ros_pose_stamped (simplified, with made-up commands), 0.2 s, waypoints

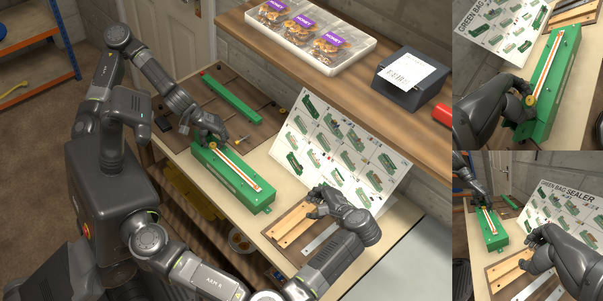R 522 -303 950, -28 44 -86, 64 75 17, 35, tips 15 22 124, 21 72 125, 4 72 125, -12 73 122, -28 74 109. L 423 94 884, -1 2 -100, -88 48 2, 31, tips 15 -24 125, 23 -70 126, 6 -69 126, -10 -40 63, -21 -39 57. Base. Camera -15 -746 2000, 32 55 -77, 86 -51 0
right_pose: {position: {x: 0.5221, y: -0.3026, z: 0.9499}, orientation: {x: -0.311, y: -0.911, z: -0.167, w: 0.212}}
right_gripper: {position: 0.0348}
right_thumb: {thumb_x: 0.0149, thumb_y: 0.0219, thumb_z: 0.1240}
right_index: {index_x: 0.0210, index_y: 0.0717, index_z: 0.1251}
right_middle: {middle_x: 0.0041, middle_y: 0.0717, middle_z: 0.1253}
right_ring: {ring_x: -0.0124, ring_y: 0.0728, ring_z: 0.1217}
right_little: {little_x: -0.0275, little_y: 0.0742, little_z: 0.1094}
left_pose: {position: {x: 0.4230, y: 0.0942, z: 0.8842}, orientation: {x: -0.508, y: 0.861, z: 0.013, w: 0.000}}
left_gripper: {position: 0.0306}
left_thumb: {thumb_x: 0.0154, thumb_y: -0.0240, thumb_z: 0.1246}
left_index: {index_x: 0.0231, index_y: -0.0698, index_z: 0.1259}
left_middle: {middle_x: 0.0063, middle_y: -0.0692, middle_z: 0.1256}
left_ring: {ring_x: -0.0099, ring_y: -0.0404, ring_z: 0.0633}
left_little: {little_x: -0.0213, little_y: -0.0392, little_z: 0.0568}
base: {forward: 0.0000, left: 0.0000, turn_left: 0.000}

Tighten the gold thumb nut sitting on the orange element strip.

right_gripper: {position: 0.0350}
right_thumb: {thumb_x: 0.0150, thumb_y: 0.0216, thumb_z: 0.1240}
right_index: {index_x: 0.0210, index_y: 0.0719, index_z: 0.1252}
right_middle: {middle_x: 0.0041, middle_y: 0.0719, middle_z: 0.1253}
right_ring: {ring_x: -0.0125, ring_y: 0.0727, ring_z: 0.1218}
left_pose: {position: {x: 0.4218, y: 0.0918, z: 0.8890}, orientation: {x: -0.528, y: 0.849, z: 0.012, w: -0.008}}
left_thumb: {thumb_x: 0.0158, thumb_y: -0.0237, thumb_z: 0.1246}
left_index: {index_x: 0.0231, index_y: -0.0705, index_z: 0.1259}
left_middle: {middle_x: 0.0063, middle_y: -0.0701, middle_z: 0.1254}
left_ring: {ring_x: -0.0099, ring_y: -0.0404, ring_z: 0.0653}
left_little: {little_x: -0.0208, little_y: -0.0388, little_z: 0.0582}
